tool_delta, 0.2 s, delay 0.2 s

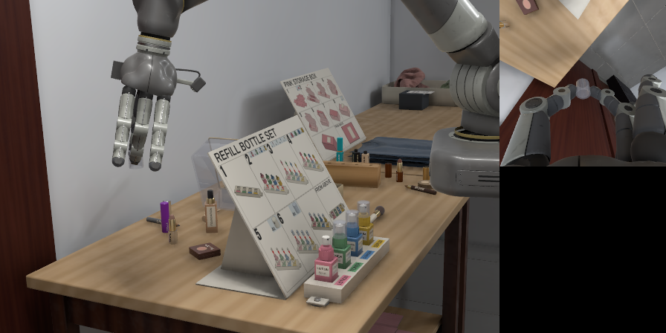R -215 267 1256, -22 97 -9, 17 -5 -98, 19, tips 0 -22 175, 30 108 170, 0 21 177, -30 103 174. Base. Camera 543, -1 24 97, 100 3 0

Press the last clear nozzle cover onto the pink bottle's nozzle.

R576555475494502476485t500520492i500501500m500470486r500506496 B500500500
